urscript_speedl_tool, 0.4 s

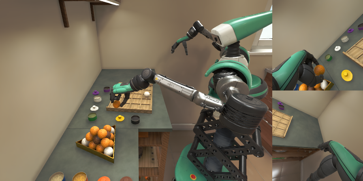R 343 294 1174, 0 100 0, -84 0 54, 96, tips 15 -12 123, 21 106 124, 4 106 125, -13 107 122, -28 104 102. L -95 392 605, -30 95 3, 93 30 -23, 19, tips 14 -23 124, 15 -70 125, 7 -43 68, -10 -41 60, -22 -40 55. Camera 544, 0 47 88, 100 1 0

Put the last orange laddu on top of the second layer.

speedl(in_tool([0.000, 0.000, 0.000, 0.00, 0.00, 0.00]), a=5) # right
rq_move(0) # right
set_thumb([0.000, 0.000, 0.000]) # right
set_index([0.000, 0.000, 0.000]) # right
set_middle([0.000, 0.000, 0.000]) # right
set_ring([0.000, 0.000, 0.000]) # right
set_little([0.000, 0.000, 0.000]) # right
speedl(in_tool([-0.182, -0.032, 0.023, 0.07, -0.10, -0.51]), a=5) # left
rq_move(244) # left
set_thumb([0.000, 0.000, 0.000]) # left
set_index([0.000, 0.000, 0.000]) # left
set_middle([0.000, 0.000, 0.000]) # left
set_ring([0.000, 0.000, 0.000]) # left
set_little([0.000, 0.000, 0.000]) # left
